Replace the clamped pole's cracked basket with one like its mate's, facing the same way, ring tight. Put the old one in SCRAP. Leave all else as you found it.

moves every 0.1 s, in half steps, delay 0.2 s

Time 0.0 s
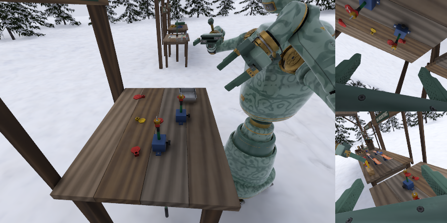C535 R547541456449507415415505552110e590570566 L545553370435574519495521402110e608557310

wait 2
L499502501501502499500
L494506503503504497500
L489510506504506496500e487516505
L486512509507510493500e478524509
L482516513508514491500e476526511
L477522519509518490500e471528514
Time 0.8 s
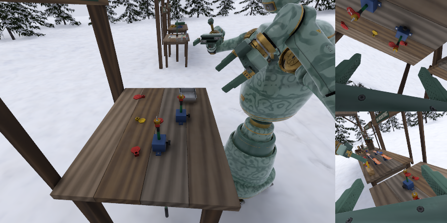C535 R547541456448507415415505552110e590570566 L543555371439575524491524403110e606560311

R503498500 L471526528508522488500e462530517
L468528538508526488500e451530523
L467528548508530488500
L467530559508534488500
L466530569505538488500e435518538
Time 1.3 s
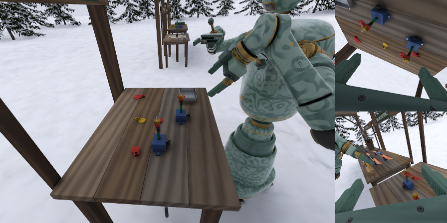C535 R547541456448507415415505552110e590570566 L535562380454579542474533409110e595567317

L468530579501542490500e430508544
L471530588497546492500e426498548
L474528593495546493500e424490553
L478528594491548495500e424480555
L483528593486548498500e427468558
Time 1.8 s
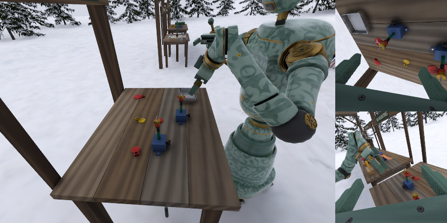C535 R547541456448507415415505552110e590570566 L527570402482582554445537425110e576568329

L488528587482546499500e433458561
L489528577477542501500e439452563
L488528566475538504500e446444562
L487526553472536504500e454440558
L485522537470532505500e463438555
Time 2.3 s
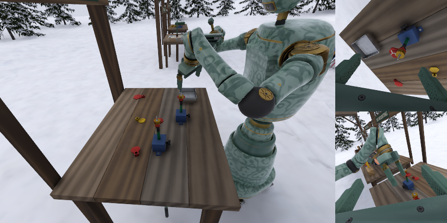C535 R547541456448507415415505552110e590570566 L524578423503591541418526448110e559557345

L483518525471528508500e471438552
L481514512471522508500e479438546
L479510502473518508500e485444540
L479506497476514508500e490452534
L479502494479512508500e494456530
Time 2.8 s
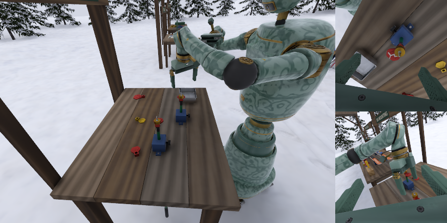C535 R547541456448507415415505552110e590570566 L519584429504599515407509465110e552541359

L483498492483508506500e495466526
L490496493487506505500e498476517
L494496495492504503500e499486510
L497498497e499492507
hold
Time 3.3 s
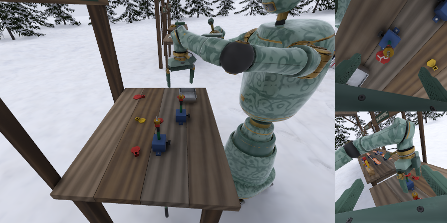C535 R547541456449507415415505552110e590570566 L515584428500600500404500472110e551533364

hold
hold
L506516503500500500460
L512534505500498500460
L512552505500498500460
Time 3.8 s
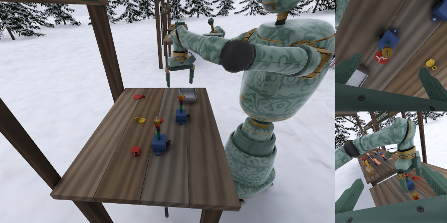C535 R547541456449507415415505552110e590570566 L515585428500600500404500472095e551533364

L509560505500500500470
L507560504
L501550501
L500536500
L500526500
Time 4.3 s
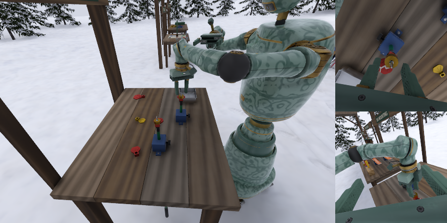C535 R547541456449507415415505552110e590570566 L517599429500600500404500472039e550543364

L503514500
hold
hold
L500498500500500500460
hold
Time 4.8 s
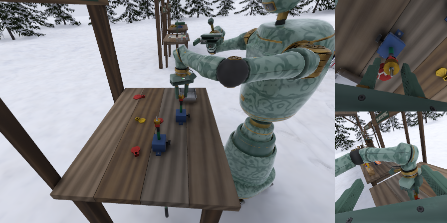C535 R547541456449507415415505552110e590570566 L517603429500600500404500472039e550545364

hold
hold
L503500500500498500500
L503500500500484500500
L503500500500462500500
L501500501501430501500
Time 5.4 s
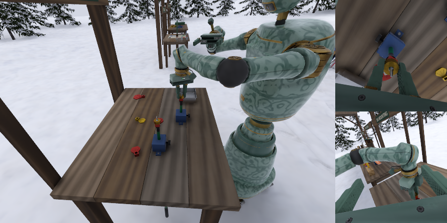C535 R547541456449507415415505552110e590570566 L517603429500600500405500468025e550545364

L501498501501402501500
L501498501501388501500e502464504
L501498501501388501500
L501498501501388501500
L501498501501386501500
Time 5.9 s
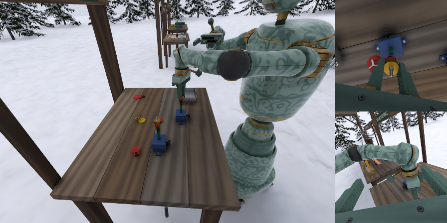C535 R547541456449507415415505552110e590570566 L517603429500600499461500408025e550538365

L501498501501386501500e503464508
L501498501504386501500
L501498501504386501500
L501498501501386501500e506464511
L501498501501386501500
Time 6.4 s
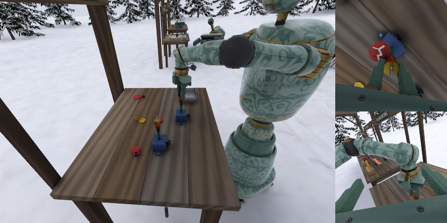C535 R547541456449507415415505552110e590570566 L517603429500600500559499419025e551529367

L501496501503388500500e508464515
L500496503504386501500
L500496503503386503500e505478510
L500496503503386503500e501494501
L501496501503386503500e501494501
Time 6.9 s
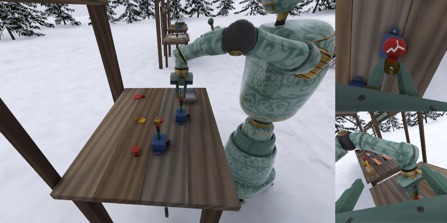C535 R547541456449507415415505552110e590570566 L517603429501600499600499510025e553521371

L501496501501386501500e503496497
L501496501501386501500e501500496
L500496503501388501500e499504499
L500496503503384503500e498506496
L500496503503386503500
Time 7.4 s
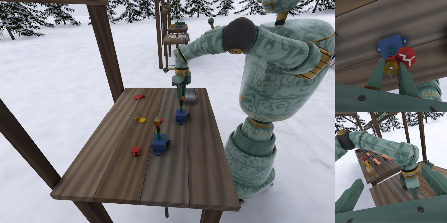C535 R547541456449507415415505552110e590570566 L517603429501600499543501590025e553521371

L501496501504386501500e503494497
L501496501503386500500e501502493
L501496501503388500500e500502497
L500496503504386501500e503496497
L500496503504394501500
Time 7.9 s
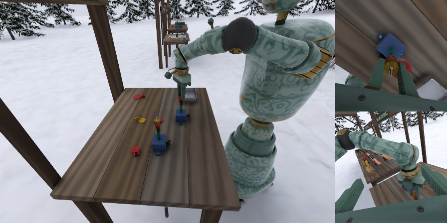C535 R547541456449507415415505552110e590570566 L517603429501600499444501583025e553520371

L500496503503432503500
L500496503501474501500
hold
hold
L500496503501502501511
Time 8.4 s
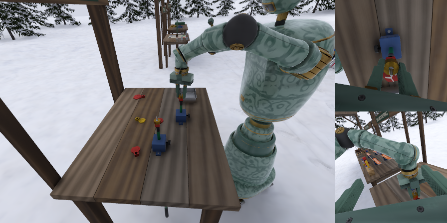C535 R547541456449507415415505552110e590570566 L517603429501600499410501544025e553518373

hold
L500498500
hold
L501500499500508500500
L501500499500546500500
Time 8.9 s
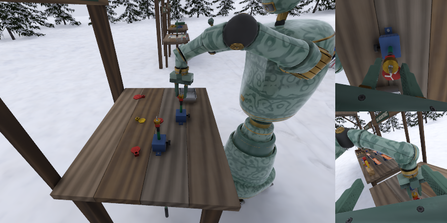C535 R547541456448507415415505552110e590570566 L517603429500600500411500545036e553518372

L501500499500588500500
L501500499499610501500
L501500499499614501500
L503500500497616500500
L501500499497616500500
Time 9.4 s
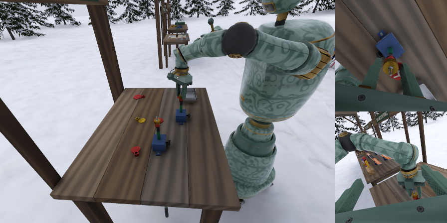C535 R547541456449507415415505552110e590570566 L517603429500600500464500593036e552525368

L500500500497614500500
L500500500499614499500
L503500500499616499500
L501500499499614501500
L500500500499616501500
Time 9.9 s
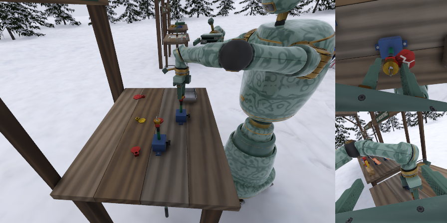C535 R547541456449507415415505552110e590570566 L517603429500600500563500578036e550535365

L501500501497614500500
L503500500497612500500
L503500500499614499500
L501500499499614499500
L500500500500616500500
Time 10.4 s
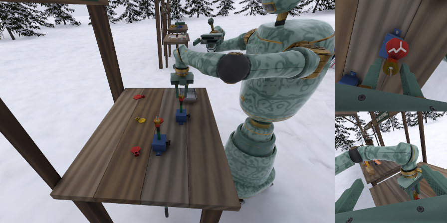C535 R547541456449507415415505552110e590570566 L517603429500600500599500486036e550543364

L500500500499616501500
L503500500499614501500
L503500500497616500500
L501500501499616499500
L500498500499614499500
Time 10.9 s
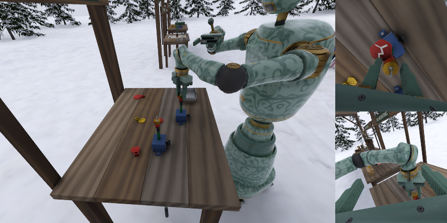C535 R547541456449507415415505552110e590570566 L517603429500600500536500407036e550552364

L500498500500606500500
L501500499500568500500
L503500500500526500500
hold
L500498500500500500464
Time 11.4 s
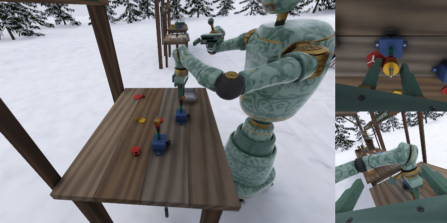C535 R547541456449507415415505552110e590570566 L517603429500600500465500406036e550557365

L500500500
hold
hold
L501500501500490500500
L501500501500452500500
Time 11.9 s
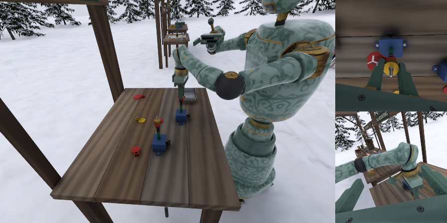C535 R547541456449507415415505552110e590570566 L517602429500600500465500406025e550557365

L500500500501412501500
L500500500501390501500
L501498499501386501500
L501498499501384501500
L500498500501386501500
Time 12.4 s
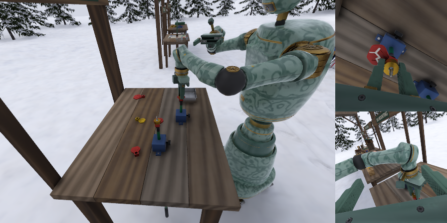C535 R547541456448507415415505552110e590570566 L517603429500600500538500408025e550551364

L500498500501384501500
L500498500501384501500
L501498499501384501500
L501498499503386503500
L501498499503386503500
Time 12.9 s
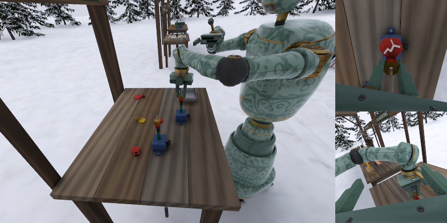C535 R547541456449507415415505552110e590570566 L517603429501600499599499486025e550542364

L501498499501386501500
L501498499501384501500
L501498499501384501500
L501498499501386501500
L501496499501386501500
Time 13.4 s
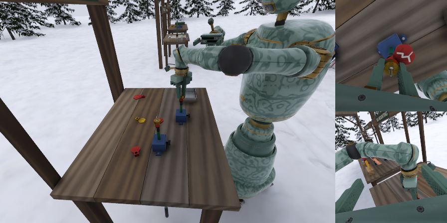C535 R547541456449507415415505552110e590570566 L517603429500600500561500579025e550534365

L501496499501384501500
L501496499501386501500
L501496499501386501500
L500496500503386500500e511456515
L500496500504386501500
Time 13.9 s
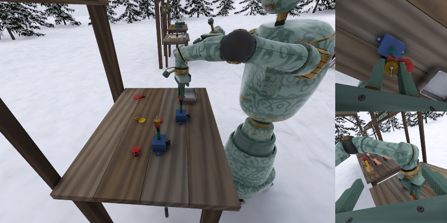C535 R547541456449507415415505552110e590570566 L517603429500600499462501593025e552526368

L500496500503394503500
L500496500501430501500
hold
hold
hold
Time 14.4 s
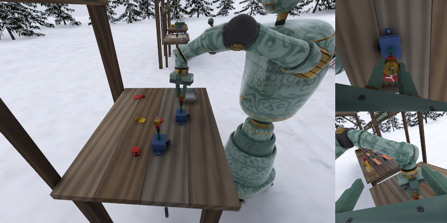C535 R547541456449507415415505552110e590570566 L517603429501600500411501545025e553518372

L500496500501500501511
hold
hold
hold
L501500501500526500500
L503500500499570501500
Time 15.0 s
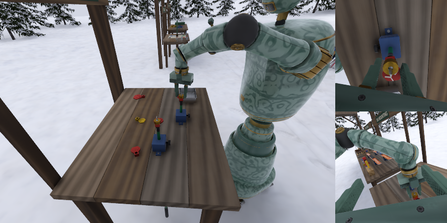C535 R547541456449507415415505552110e590570566 L517602429500600500410500545036e553518372

L501500499499602501500
L501500499497614500500
L501500499497614500500
L501500501497614500500
L501500501499616499500
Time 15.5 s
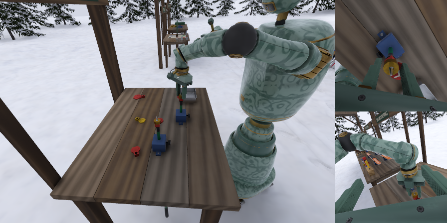C535 R547541456449507415415505552110e590570566 L517602429500600500464500593036e552526368

L501500499499616499500
L501500499500614500500
L501500501499614501500
L501500501499616501500
L503500500497614500500
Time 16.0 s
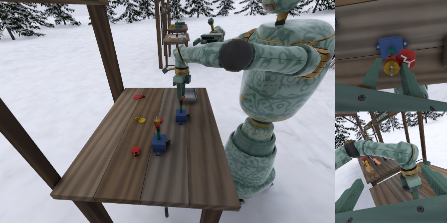C535 R547541456449507415415505552110e590570566 L517602429500600500563500578036e550536365

L501500499497614500500
L500500500497614500500
L500500500499614499500
L501500501499614499500
L503500500500614500500
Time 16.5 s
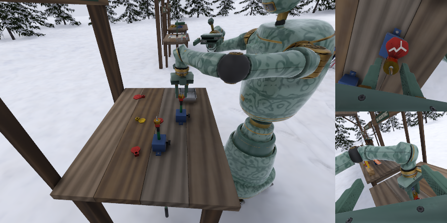C535 R547541456449507415415505552110e590570566 L517602429500600500599500485036e550544364

L503500500499614501500
L500500500499614501500
L501500501497616500500
L501500501499616499500
L500500500500614500500
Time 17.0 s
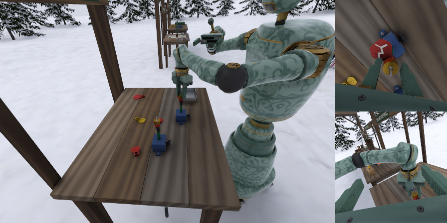C535 R547541456449507415415505552110e590570566 L517602429500600500536500407036e550552364

L501500499500588500500
L501498499500546500500
hold
hold
L501500501499498501464
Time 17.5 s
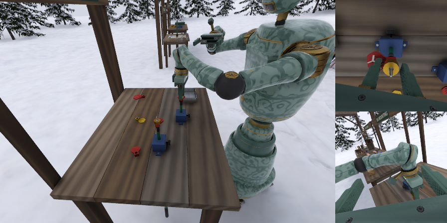C535 R547541456449507415415505552110e590570566 L517602429500600500465500406036e550557365

hold
L501500499500500500500
hold
L501500501500476500500
L501498501500430500500
